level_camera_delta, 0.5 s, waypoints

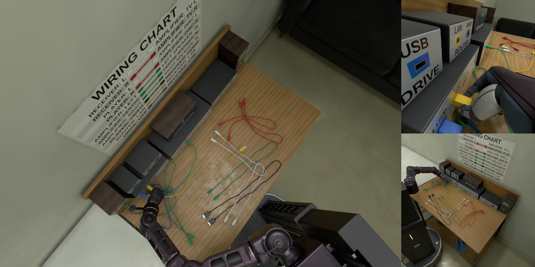R -239 1199 32, -42 84 34, 61 -2 79, 5, tips 11 28 104, 13 52 106, 6 38 53, -9 36 47, -19 35 43. Base. Camera 1240, 0 97 24, 100 0 0

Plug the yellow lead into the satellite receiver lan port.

R512479493499500500513t502490501i500508499m500498506r500499504l500499503 B501500500
